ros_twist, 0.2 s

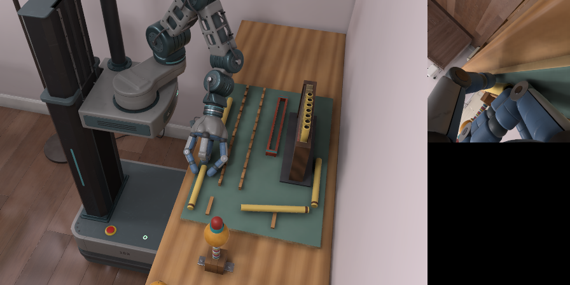R 348 -248 868, -2 -80 -60, 100 -2 0, 25, tips 0 -19 158, -23 0 94, 0 25 157, 17 0 122. Base. Camera 552 -1054 1877, -14 67 -73, 98 21 1

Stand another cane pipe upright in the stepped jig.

twist: {linear: {x: 0.000, y: 0.000, z: 0.000}, angular: {x: 0.00, y: 0.00, z: 0.00}}
gripper: {position: 0.012}
thumb: {thumb_x: 0.000, thumb_y: 0.000, thumb_z: 0.000}
index: {index_x: 0.000, index_y: 0.000, index_z: 0.000}
middle: {middle_x: 0.000, middle_y: 0.000, middle_z: 0.000}
ring: {ring_x: 0.000, ring_y: 0.000, ring_z: 0.000}
cmd_vel: {linear: {x: 0.000, y: 0.000}, angular: {z: 0.00}}
